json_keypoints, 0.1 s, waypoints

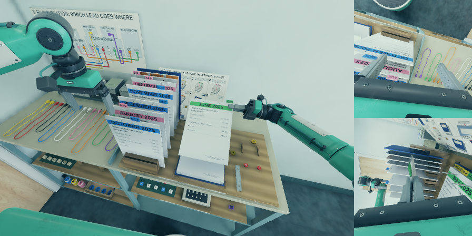R 714 -157 214, 10 99 -2, 35 -5 -94, 4. L 435 324 379, 0 0 -100, 0 100 0, 110. Base. Camera 136 13 680, 70 11 -70, 16 -99 0
{"right": {"points": [702.6, -276.8, 216.7, 710.3, -156.7, 225.3, 718.5, -158.0, 203.3]}, "left": {"points": [435.4, 323.6, 499.1, 435.1, 388.5, 379.1, 435.2, 258.5, 379.2]}, "base": [0.0, 0.0, 0.000]}

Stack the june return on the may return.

{"right": {"points": [694.3, -277.6, 153.0, 705.4, -158.0, 160.5, 706.3, -158.4, 140.6]}, "left": {"points": [435.6, 324.1, 498.7, 435.5, 389.0, 378.7, 435.5, 259.0, 378.8]}, "base": [0.1, -0.1, 0.000]}
